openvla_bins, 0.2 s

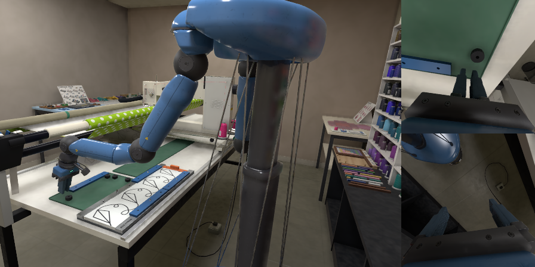R 300 124 1546, -5 97 25, -66 -22 72, 94. L -597 243 1070, -31 88 35, -39 21 -90, 14. Base. Camera 1422, 5 -97 -25

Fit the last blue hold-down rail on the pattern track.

128 128 128 128 128 128 255 118 122 153 128 128 128 38 128 128 128
